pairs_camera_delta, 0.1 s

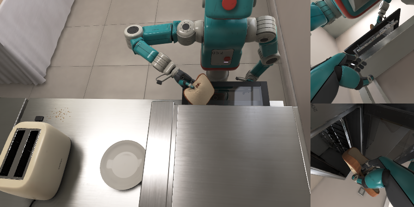R 139 -54 836, 56 37 -74, 53 53 66, 12, tips 12 22 83, 14 40 83, 3 48 83, -8 40 80, -18 41 72. L 452 -60 1183, -44 87 -24, 17 34 92, 22, tips 10 -14 82, 14 -47 82, 3 -47 82, -8 -47 80, -18 -48 72. Camera 1814, -15 -49 -86

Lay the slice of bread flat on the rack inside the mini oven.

R: position x=+32 y=+25 z=-21 rotation rx=+1.0 ry=+1.9 rz=+0.0 grip=-1 thumb thumb_x=+0 thumb_y=+0 thumb_z=+0 index index_x=+0 index_y=+0 index_z=+0 middle middle_x=+0 middle_y=+0 middle_z=+0 ring ring_x=+0 ring_y=+0 ring_z=+0 little little_x=+0 little_y=+0 little_z=+0 | L: position x=-1 y=+0 z=+0 thumb thumb_x=-1 thumb_y=+1 thumb_z=+0 index index_x=+0 index_y=+0 index_z=+0 middle middle_x=+0 middle_y=-1 middle_z=+0 ring ring_x=+0 ring_y=+0 ring_z=+0 little little_x=+0 little_y=+0 little_z=+0
